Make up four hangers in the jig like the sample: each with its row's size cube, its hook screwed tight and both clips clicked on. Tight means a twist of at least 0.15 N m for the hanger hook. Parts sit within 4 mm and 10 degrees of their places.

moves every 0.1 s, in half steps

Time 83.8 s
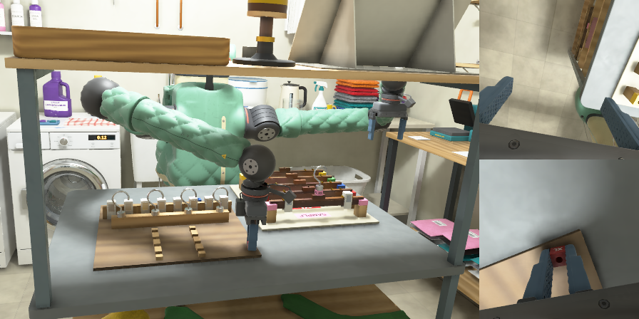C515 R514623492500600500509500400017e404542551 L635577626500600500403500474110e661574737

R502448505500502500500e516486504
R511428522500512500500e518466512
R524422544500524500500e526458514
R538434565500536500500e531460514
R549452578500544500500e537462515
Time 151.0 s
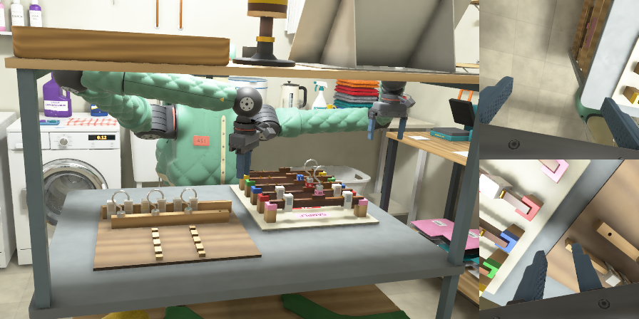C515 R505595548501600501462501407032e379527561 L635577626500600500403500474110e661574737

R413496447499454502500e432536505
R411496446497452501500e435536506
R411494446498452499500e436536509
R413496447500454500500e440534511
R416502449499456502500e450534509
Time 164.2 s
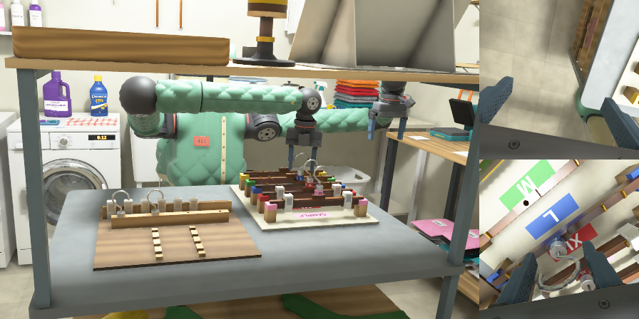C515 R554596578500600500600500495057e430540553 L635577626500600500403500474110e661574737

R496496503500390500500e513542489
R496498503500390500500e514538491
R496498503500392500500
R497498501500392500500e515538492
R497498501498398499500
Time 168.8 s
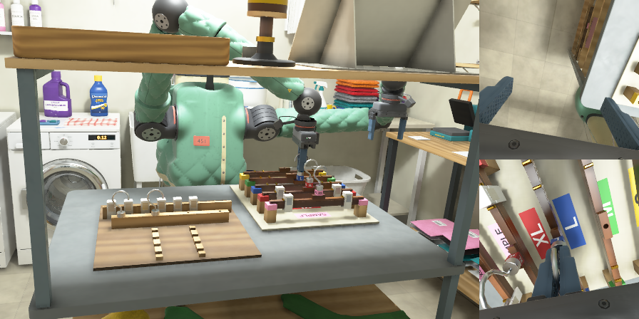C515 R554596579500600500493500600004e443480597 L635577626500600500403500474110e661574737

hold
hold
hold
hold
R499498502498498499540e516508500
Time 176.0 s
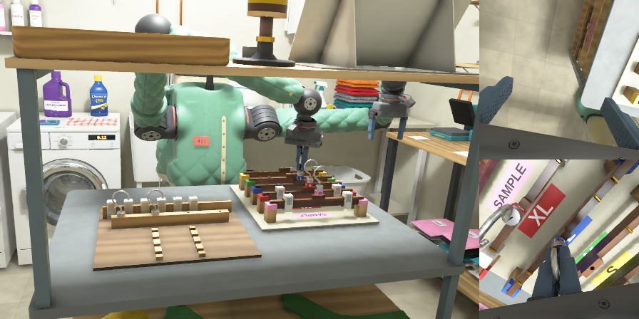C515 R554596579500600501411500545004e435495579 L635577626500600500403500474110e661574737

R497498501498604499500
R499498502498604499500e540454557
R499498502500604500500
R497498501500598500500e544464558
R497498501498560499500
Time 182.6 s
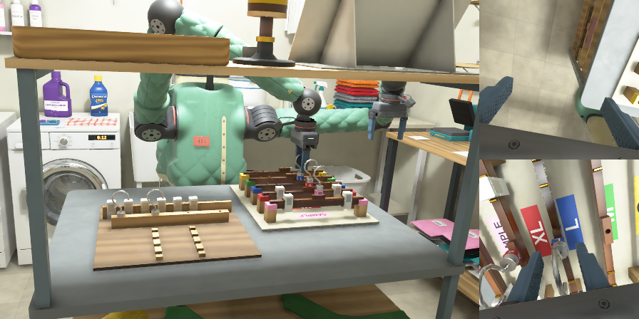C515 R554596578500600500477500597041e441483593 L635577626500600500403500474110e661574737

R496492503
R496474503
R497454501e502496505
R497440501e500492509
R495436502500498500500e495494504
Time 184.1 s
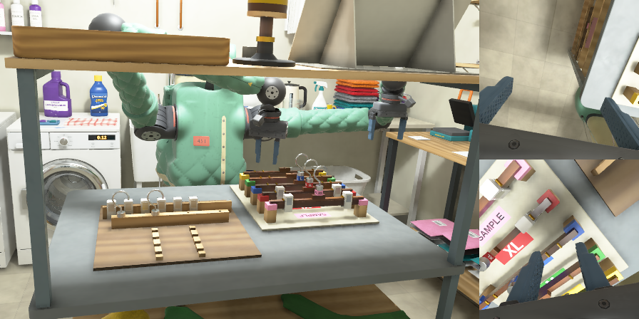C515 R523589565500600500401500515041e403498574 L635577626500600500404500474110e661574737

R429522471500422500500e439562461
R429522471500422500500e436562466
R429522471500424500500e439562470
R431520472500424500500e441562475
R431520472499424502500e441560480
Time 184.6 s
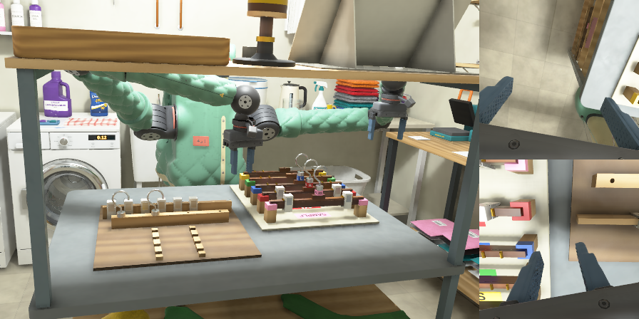C515 R504595557501600500416501445041e382514567 L635577626500600500403500474110e661574737

R429524471499422502500e439560483
R429522471500422500500e440556489
R429522471500424500500e441556491
R428522473500424500500e444556495
R431522472500424500500e446552499
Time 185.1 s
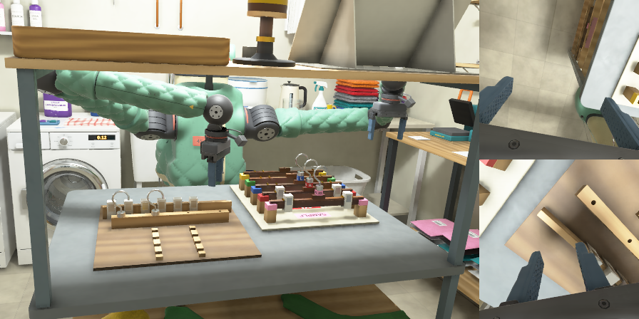C515 R485602549501600500474501403041e362529566 L635577626500600500403500474110e661574737

R431524472499424502500e447552501
R433528473499428502500e452552501
R450536480500444500500e466544500
R466540487500462500500e481532497
R482540495500482500500
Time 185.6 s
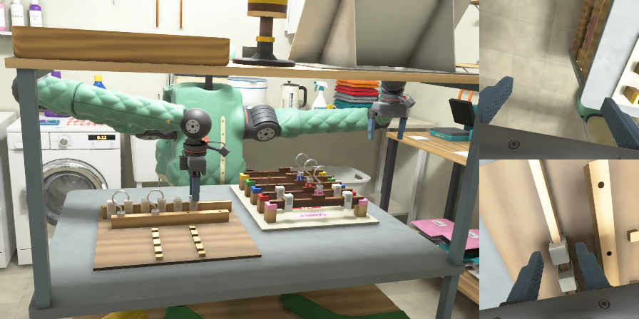C515 R472612543500600500526500403041e349540567 L635577626500600500404500474110e661575737

R494530499
R497516501
R499502502498500499500
hold
hold
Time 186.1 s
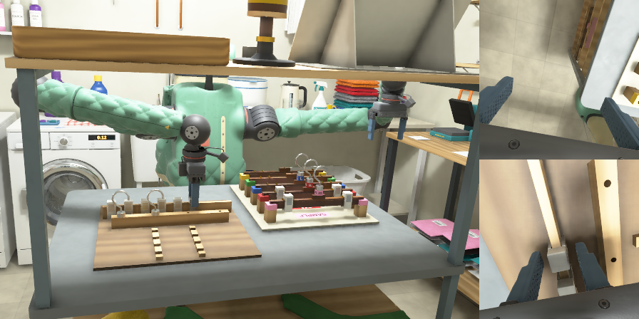C515 R472615543501600500526500403041e349543567 L635577626500600500403500474110e661575737

R496498503500498500460
R498498504
R499496502500498500500
hold
hold
hold
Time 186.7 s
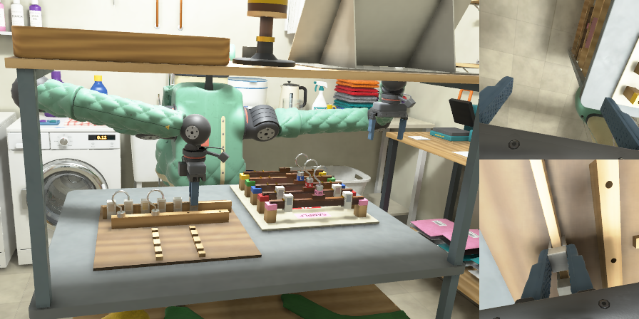C515 R472615543500600500528500404020e349543567 L635577626500600500403500474110e661574737

R497476501
R497454501
R500438504e509474505
R504436509e514472503
R529438527e534468496
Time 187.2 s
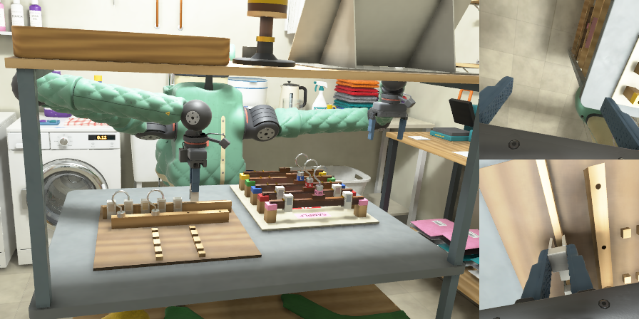C515 R473603544500600500528500404020e349537569 L635577626500600500404500474110e661574737

R553454549e556468484
R570470560e570468479
R576484565e580472477
R577492568e583478476
R578492571e588478479
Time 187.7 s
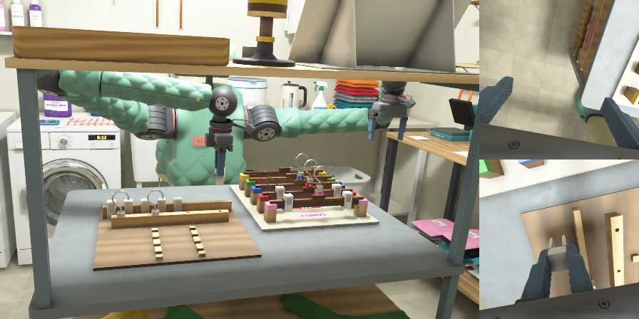C515 R492597559500600500528500404020e366528564 L635577626500600500404500474110e661574737

R578492571e592478481
R577492568e593480484
R577494568e596480485
R579494569e601482488
R578492566e600484492
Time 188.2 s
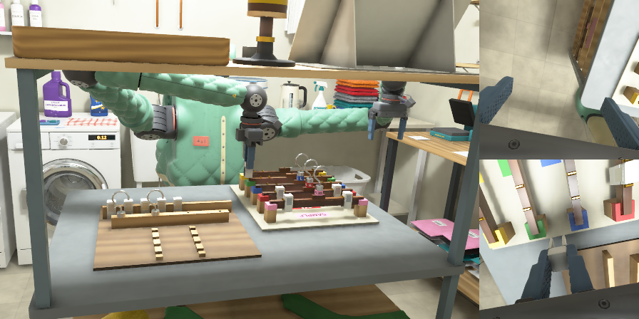C515 R514595578500600500528500404020e390521561 L635577626500600500403500474110e661574737

R581494566e604486496
R586494559e609488499
R587494549500502500500e608494501
R592492535e612498503
R599494523e613504506
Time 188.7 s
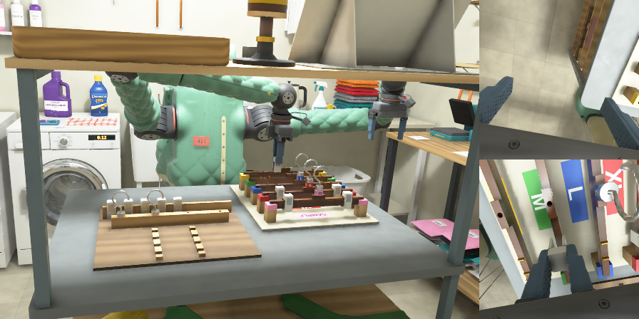C515 R539594592499600500527500404020e418516562 L635577626500600500403500474110e661574737

R601494506e607512507
R600494495e602518509
R596494481e597520509
R593494470e590524509
R580500470e579528508
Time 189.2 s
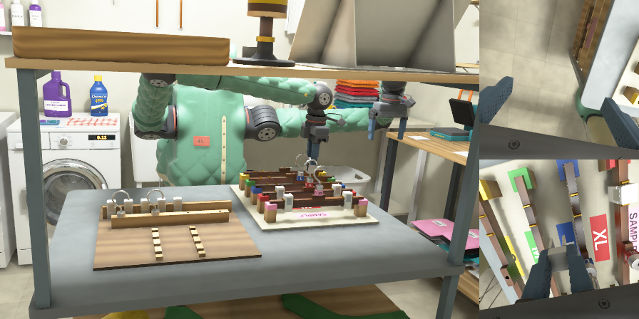C515 R564593590499600500527501404020e444519565 L635577625500600500403500474110e661574737

R566506474e569530507
R540514480e548526503
R514520491e530524498
R501512498e517518498
hold
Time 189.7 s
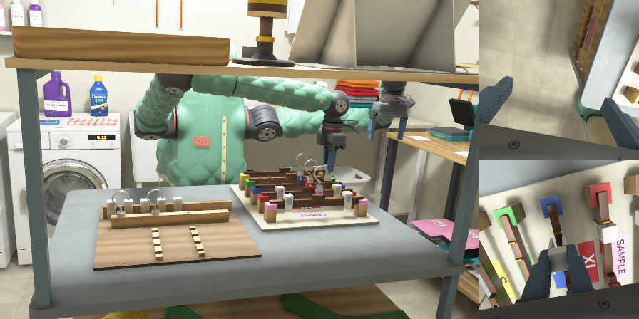C515 R577598585500600500527500404020e453523566 L635577626500600500403500474110e661574737

hold
hold
R497510501
R497524501
R497532501
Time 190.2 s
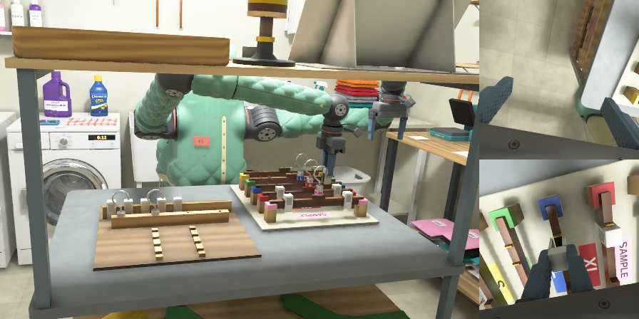C515 R577601585500600500527500404020e453525565 L635577626500600500404500474110e661574737

R497532501
R497532501e516522495
R497530501e516520495
R497528501e516522495
R496524503e515522497
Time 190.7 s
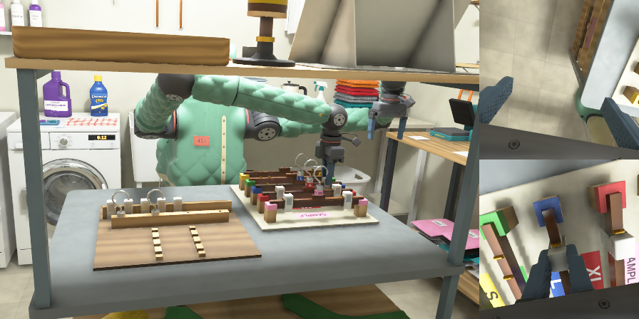C515 R577608585500600500527500404020e454528564 L635577626500600500403500474110e661574737

R497524501
R497522501
R497510501
R497498501
R497496501
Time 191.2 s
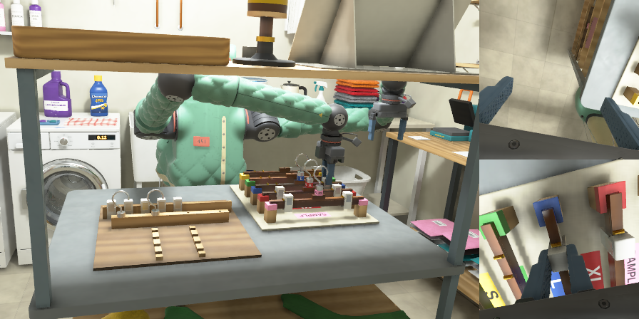C515 R577608585500600500527500404020e454528564 L635577625500600500403500474110e661574736

hold
hold
hold
R496496503500502500522
hold
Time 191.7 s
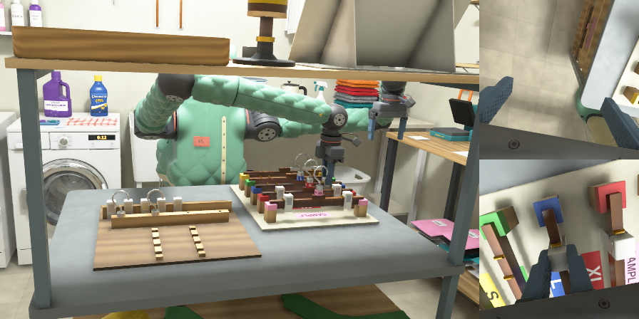C515 R577608585500600500526500404028e454528564 L635577626500600500404500474110e661574737

R497494501
hold
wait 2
R497494501
R497474501
R495452502e502486508
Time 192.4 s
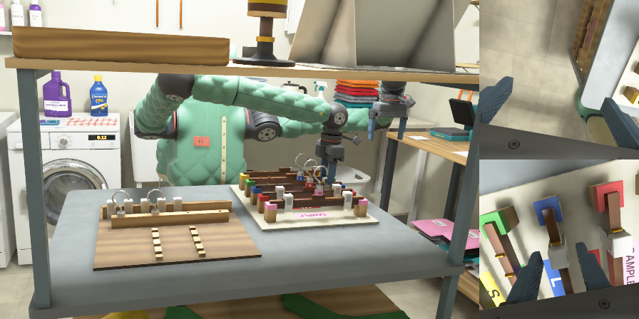C515 R577606585500600500526500403042e454527564 L635577626500600500403500474110e661574737

R479434498e487474507
R456428493e466474500
R426444486e439482490
R402470480e419492482
R392492477e414502479
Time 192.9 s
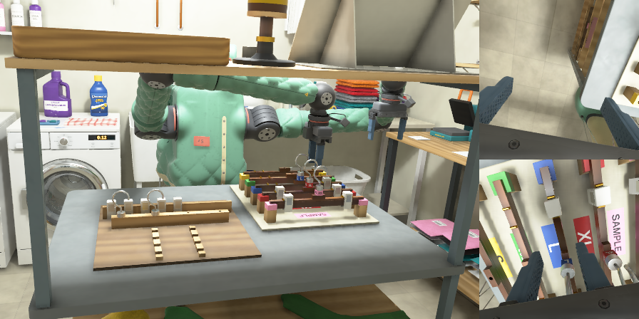C515 R562592582500600500526500403042e437519563 L635577626500600500403500474110e661574737

R394506478e413508481
R392512477e410514482
R394512478e406514484
R394512478e409516488
R391514478e403518491
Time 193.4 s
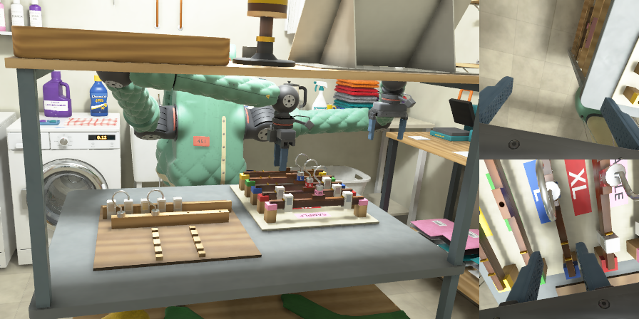C515 R537595576501600500526500403042e409520560 L635577626500600500404500474110e661574737

R394514478e407520496
R394512478e408524499
R395512476e408524503
R394514473e405526508
R398514471e408528512
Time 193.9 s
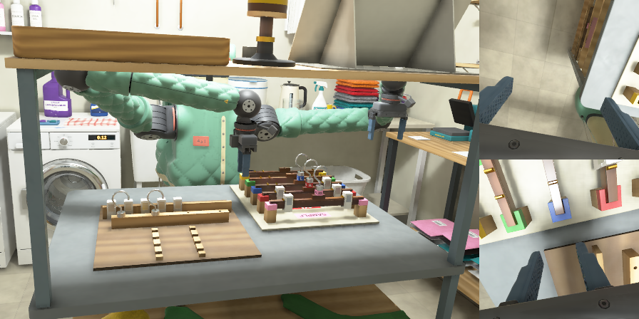C515 R508599569501600500526500403042e380526561 L635577626500600500403500474110e661574737

R397512463e408532515
R402512459e415532516
R404514451e415536518
R409512445e426536520
R412512440e431536520
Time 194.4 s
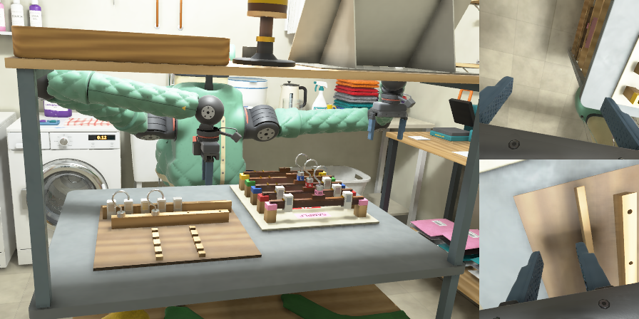C515 R481603557501600500526500404042e353534568 L635577626500600500403500474110e661575737

R418514436e443532517
R428518435e454532514
R448528449e472530506
R465536468e487526500
R483536484
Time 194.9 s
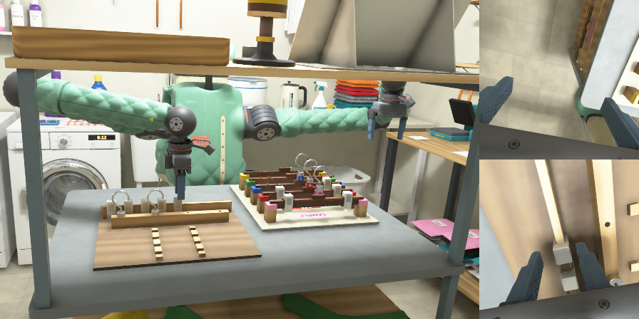C515 R462610541500600501526500403042e340542572 L635577626500600500404500474110e661575737

R495530497
R499516502
hold
R496498503
hold
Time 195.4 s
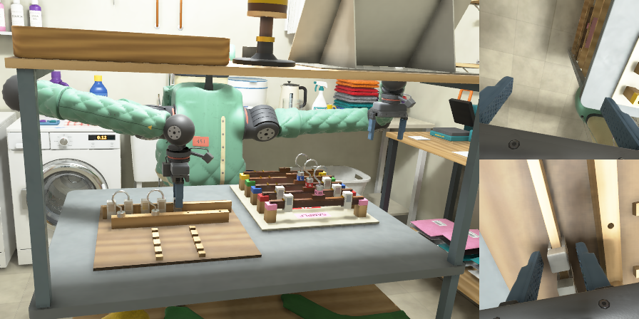C515 R461615540500600500526500403042e339545572 L635577626500600500403500474110e661575737

R497498501500500500460
R496498503500498500460
R496496503500498500460
R496496503500498500464
hold
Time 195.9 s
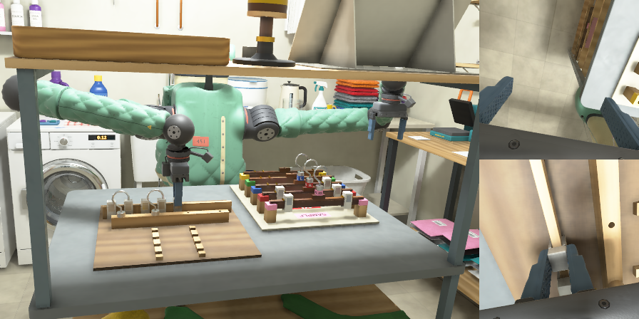C515 R461615540500600500527500404020e339545572 L635577626500600500403500474110e661575737

hold
hold
hold
R497476501
R499454502
R503442504e511476501
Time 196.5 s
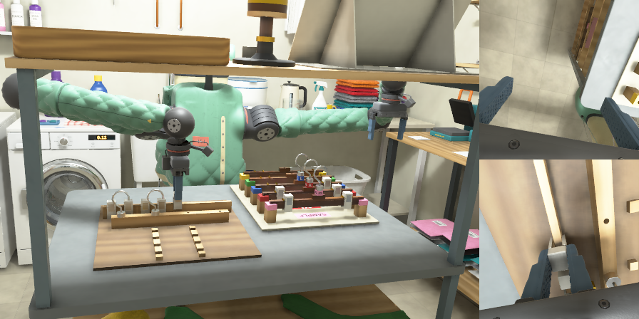C515 R461609540500600500528500404020e339543572 L635577626500600500404500474110e661575737

R511440508e519472499
R541452522e542468486
R571468533e565470471
R589478541e582470465
R590486543e584476465
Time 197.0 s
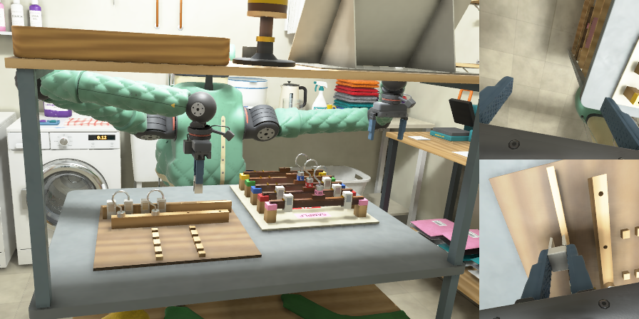C515 R478600547499600500528500404020e351534569 L635577626500600500404500474110e661574737

R593486547e590476467
R591484546e593476470
R591484546499502497500e597478475
R594486545e601480477
R590486543e602482479
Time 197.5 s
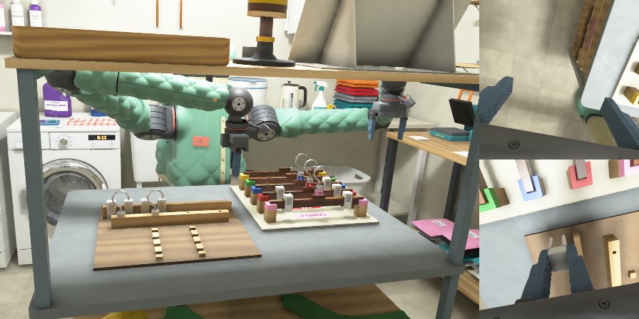C515 R504596560500600500527500404020e375526562 L635577626500600500403500474110e661574737

R590486543e602484482
R590486543e604486487
R586486543e600488492
R577492539500500500500e594492493
R563500531e578498494
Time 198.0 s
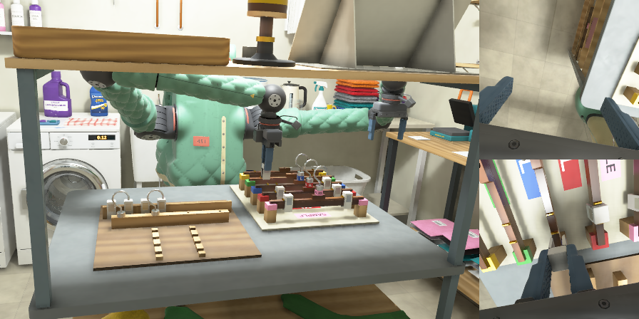C515 R527594570499600500527500404020e401521560 L635577626500600500403500474110e661574737

R537510520
R515516510
R503512504
hold
hold
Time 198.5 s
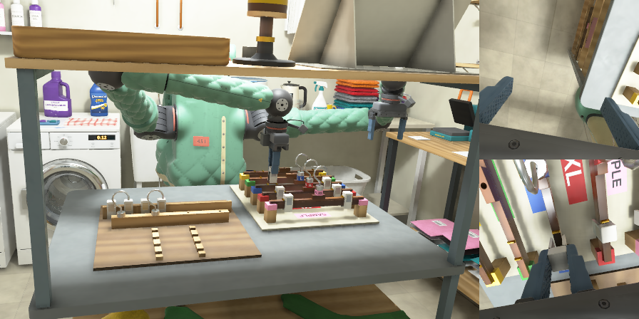C515 R531597572500600500527500404020e407522559 L635577625500600500403500474110e661574737

hold
hold
R496510503
R498524504
R498532504
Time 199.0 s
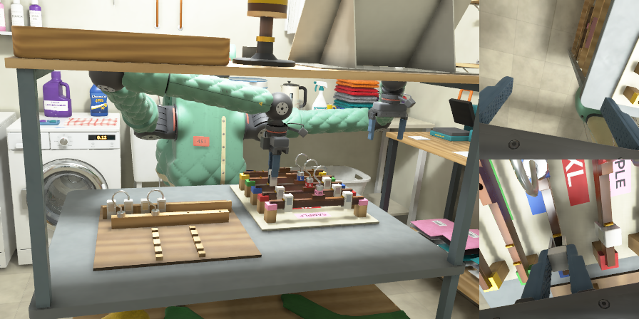C515 R532601573500600500527500404020e407523558 L635577626500600500404500474110e661574737

R497534501e514518491
R497534501
R496530503
R496528503
R497524501
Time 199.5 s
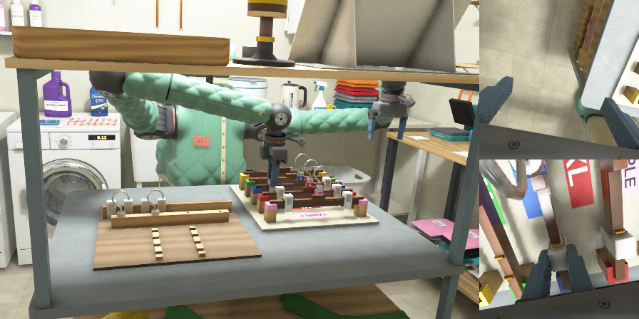C515 R531608573500600500527500404020e408526557 L635577626500600500403500474110e661574737

R497524501
R497522501
R497510501
R496498503
R496496503e509498500
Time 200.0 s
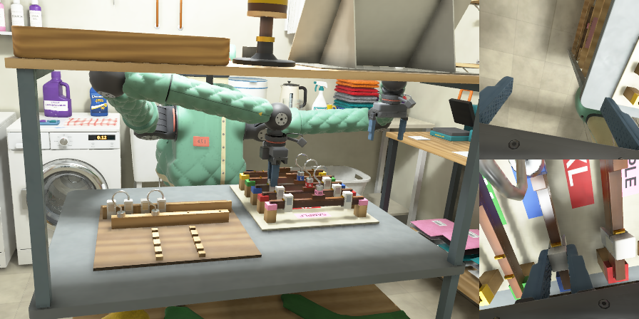C515 R531608572500600500527500404020e408527557 L635577625500600500403500474110e661574737

hold
hold
hold
hold
R499496502500502500514
hold
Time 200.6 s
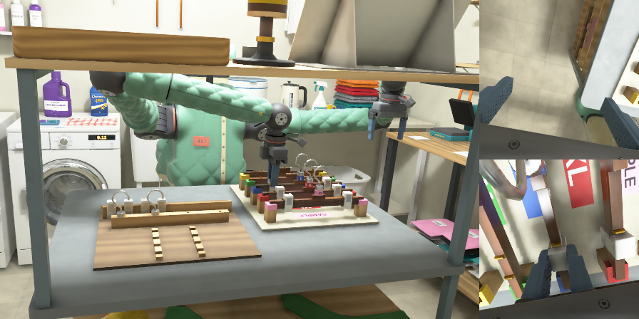C515 R531608573500600500526500404021e409526557 L635577626500600500403500474110e661574737

hold
R497496501
R497496501
hold
R496492503
R496474503
